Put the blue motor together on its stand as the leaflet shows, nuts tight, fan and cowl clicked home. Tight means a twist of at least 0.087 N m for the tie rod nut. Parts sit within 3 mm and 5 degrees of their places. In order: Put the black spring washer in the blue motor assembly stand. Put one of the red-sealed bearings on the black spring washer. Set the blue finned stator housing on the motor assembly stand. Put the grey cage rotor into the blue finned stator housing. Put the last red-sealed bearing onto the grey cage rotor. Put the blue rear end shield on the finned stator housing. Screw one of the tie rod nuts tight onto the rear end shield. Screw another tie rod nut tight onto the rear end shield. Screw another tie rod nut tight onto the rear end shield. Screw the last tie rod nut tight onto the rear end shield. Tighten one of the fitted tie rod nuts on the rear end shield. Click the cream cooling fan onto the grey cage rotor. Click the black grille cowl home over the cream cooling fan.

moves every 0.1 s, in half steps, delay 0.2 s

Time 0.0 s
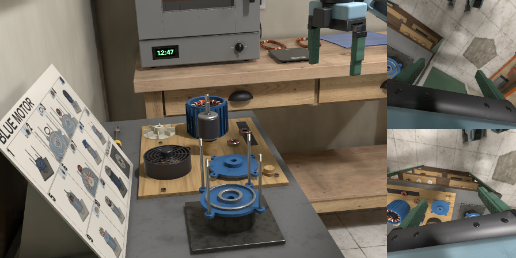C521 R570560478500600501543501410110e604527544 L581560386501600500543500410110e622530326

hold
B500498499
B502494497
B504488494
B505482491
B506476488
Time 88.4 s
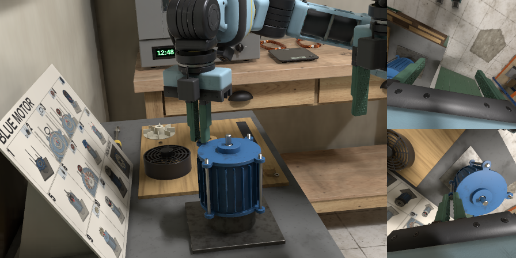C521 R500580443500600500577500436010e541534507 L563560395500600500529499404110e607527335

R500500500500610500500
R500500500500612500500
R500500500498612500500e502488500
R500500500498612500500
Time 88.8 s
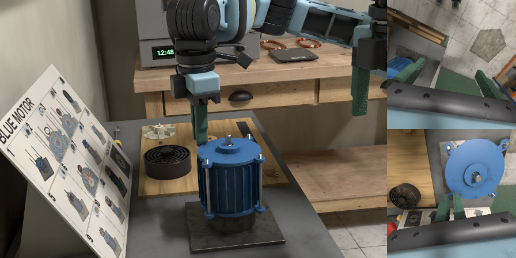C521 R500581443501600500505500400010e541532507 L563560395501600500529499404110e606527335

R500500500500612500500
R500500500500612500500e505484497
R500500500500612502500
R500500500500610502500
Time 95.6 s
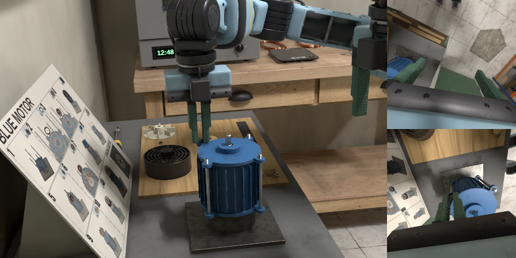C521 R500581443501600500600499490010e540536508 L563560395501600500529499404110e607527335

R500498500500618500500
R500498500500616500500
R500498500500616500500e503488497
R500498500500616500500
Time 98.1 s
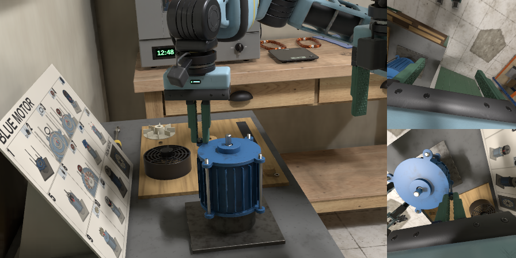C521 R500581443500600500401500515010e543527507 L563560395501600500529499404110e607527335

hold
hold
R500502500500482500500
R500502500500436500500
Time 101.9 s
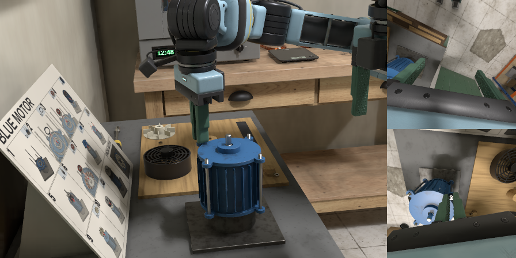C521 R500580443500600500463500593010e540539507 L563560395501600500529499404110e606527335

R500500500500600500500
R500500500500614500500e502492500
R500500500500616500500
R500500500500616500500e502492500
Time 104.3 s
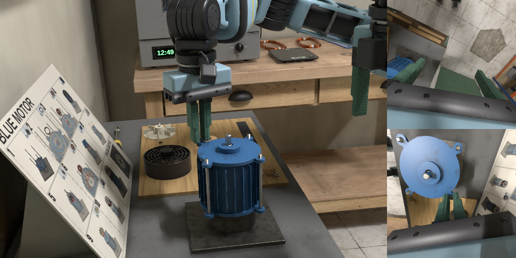C521 R500581443501600500402501479010e543528507 L563560395501600500529499404110e606527335

hold
hold
hold
hold
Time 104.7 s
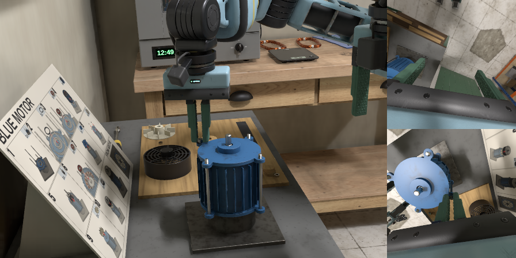C521 R500581443501600500401501514010e543528507 L563560395501600500529499404110e607527335

hold
hold
R500502500
hold
hold
R500502500500500500507
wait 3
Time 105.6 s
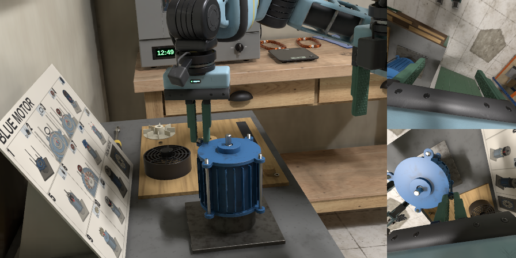C521 R500581443501600500401501513017e543528507 L563560395501600500529499404110e606527335

R500498500500482500500
R500498500500438500500
R500500500500400500500e496508501
R500502500500386500500
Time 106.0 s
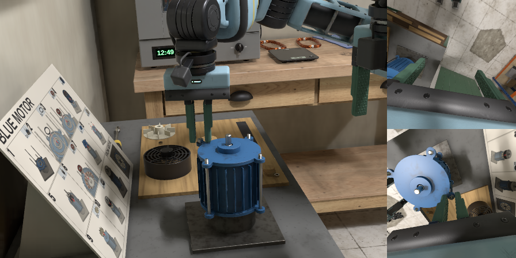C521 R500581443501600500400501493017e543529507 L563560395501600500529499404110e606527335

R500500500500384500500
R500500500500384500500e496510501
R498500500500384500500
R500500500500384500500
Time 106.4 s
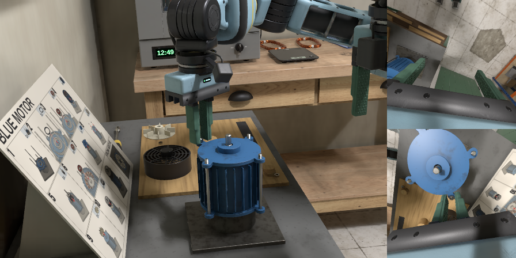C521 R500581443501600500440500420017e542531508 L563560395501600500529499404110e606527335

R500502500500384500500e498506502
R500502500502384500500
R500500500502382500500
R502500500500382500500
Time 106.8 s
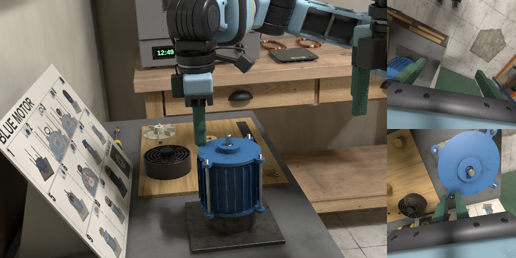C521 R500581444500600500523500403017e541533508 L563560395500600500529499404110e607527335

R500500500500384500500e498506502
R500500500500384500500
R500500498500384500500
R500502500500384500500e498506500
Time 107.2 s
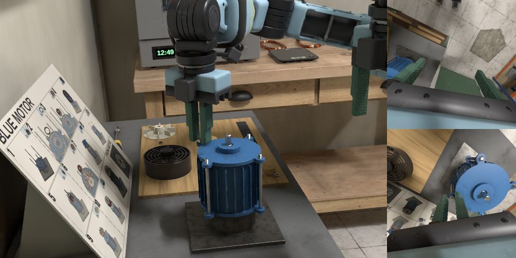C521 R500581443500600500590499456017e541535508 L563560395501600500529499404110e607527335

R500500500500384500500
R500498500500384500500
R500500500502384500500e499506496
R500502500500384502500
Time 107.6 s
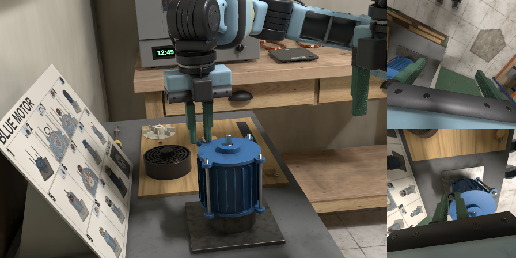C521 R500581443501600499592500540017e540537508 L563560395501600500529499404110e606527335

R500500500500382500500
R500500500500384500500e500502500
R500500498500384500500
R500500500500384500500
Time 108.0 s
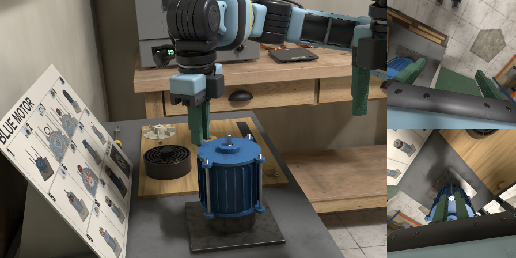C521 R500581443501600500529500596017e540538508 L563560395501600500529499404110e606527335

R500498500500400500500
R500502500500446500500e500500502
R500502500500484500500
R500500500
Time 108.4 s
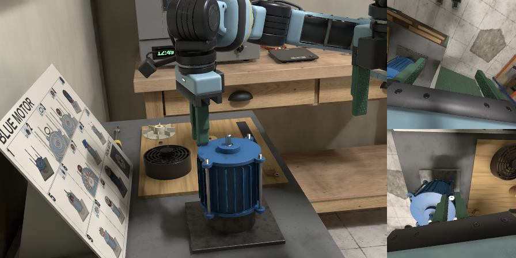C521 R500581443501600500463501593017e540540507 L563560395501600500529499404110e606527335

hold
R500498500500502500491
hold
hold
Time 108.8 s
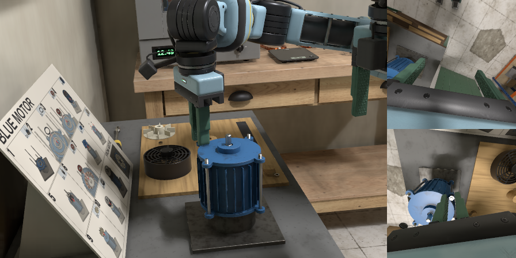C521 R500581443501600500462501593016e540539508 L563560395501600500529499404110e607527335

hold
R500500500500518500500
R500500500500562500497
R500500500500600500500e503494503
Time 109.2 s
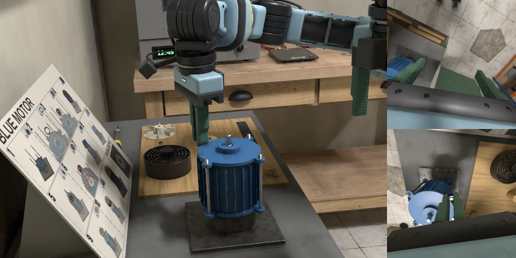C521 R500581443501600500467500595010e540539508 L563560395501600500529499404110e607527335

R500500500500614500500
R500500500500616500500
R500500500500616500500e502488500
R500500500500616500500
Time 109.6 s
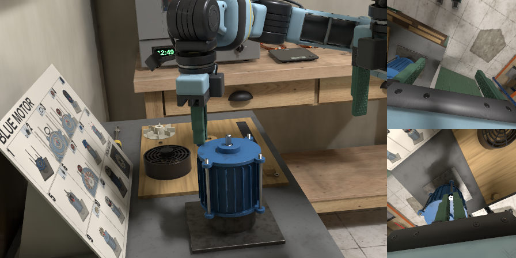C521 R500581443501600499545500589010e540539508 L563560395501600500529499404110e607527335

R500500500500618500500
R500500500500618500500
R500500500500616500500e502490498
R500500500500616500500
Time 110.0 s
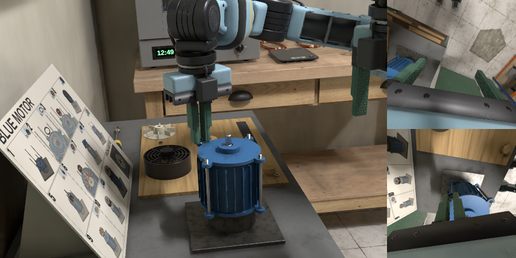C521 R500581443500600499597500523010e540537508 L563560395501600500529499404110e607527335

R500500500500616500500
R500500500500616500500e504488499
R500500500500616500500
R500500500500618500500
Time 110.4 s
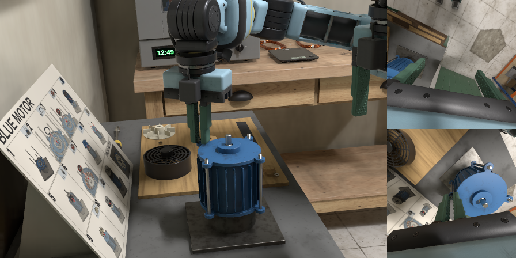C521 R500581443500600500580499440010e541535508 L563560395501600500529499404110e607527335

R500500500500618500500e504488499
R500500500500616500500
R500500500500616500500
R500500500498616500500e502490502
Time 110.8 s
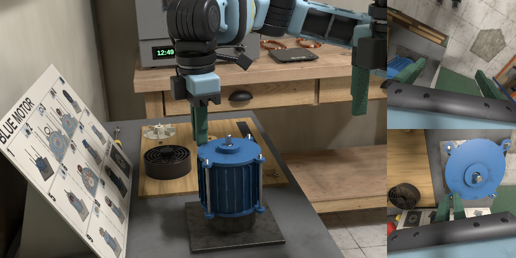C521 R500581443500600500506500400010e541533507 L563560395500600500529499404110e607527335

R500500500498616500500
R500500500500618500500
R500500500500618500500e505484497
R500500500500616500500
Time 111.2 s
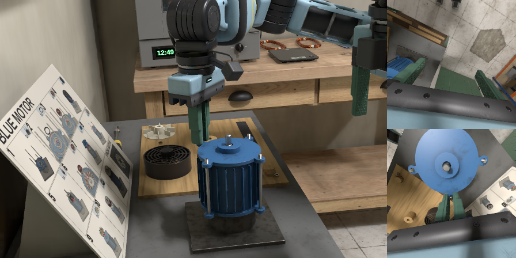C521 R500581443501600500427500432010e542531507 L563560395501600500529499404110e606527335

R500500500500616502500
R500500500500598502500
R500500500500554500500e504492499
hold
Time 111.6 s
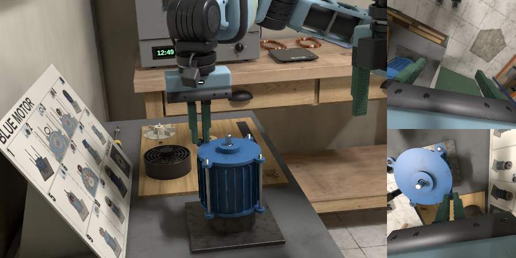C521 R500581443500600500400500507010e543529507 L563560395501600500529499404110e607527335

R500498500500502500500
hold
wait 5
R500496500500500500507
hold
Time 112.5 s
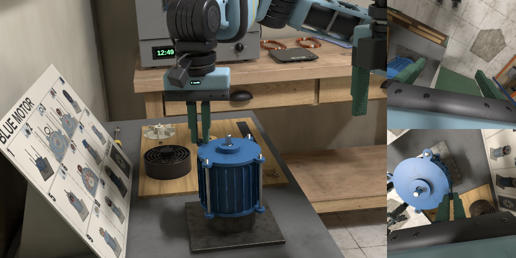C521 R500581443501600500401501514010e543528507 L563560395501600500529499404110e607527335

R500500500
R500502500
R500502500500482500500
R500500500500440500500
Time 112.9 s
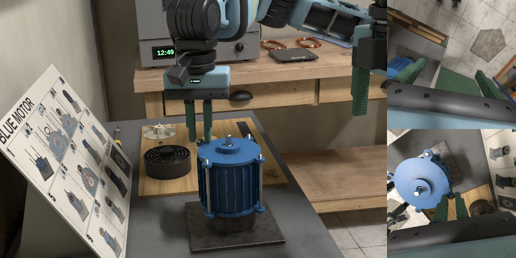C521 R500581443501600500401501514017e543528507 L563560395501600500529499404110e607527335

R500500500500404500500e496508501
R500500500500390500500
R500500500500388500500
R500502500500388500500e497510503
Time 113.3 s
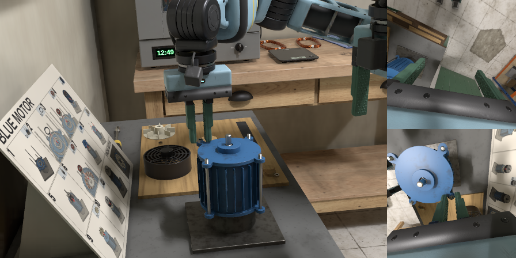C521 R500581443500600500406500465017e542530507 L563560395501600500529499404110e607527335

R500502500500388500500
R500500500502388500500
R500500500502388500500e497508497
R500500500500390500500
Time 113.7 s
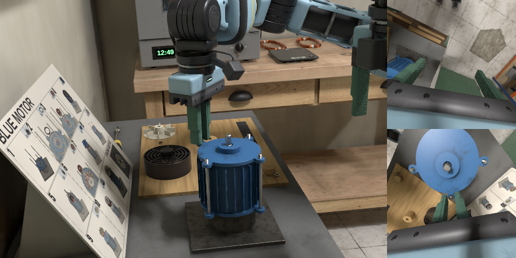C521 R500581443500600499464500407017e541532508 L563560395501600500529499404110e606527335

R500500500500390500500
R500502502502388500500e498508500
R500500500500388500500
R500500500500388500500
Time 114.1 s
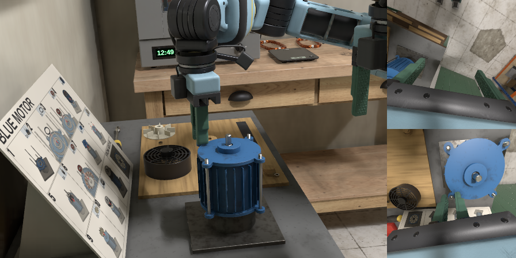C521 R500581443500600500545500411017e541534508 L563560395501600500529499404110e606527335

R500500500502388500500e500504498
R500500500502388500500
R500498498500388500500
R500502500500388500500
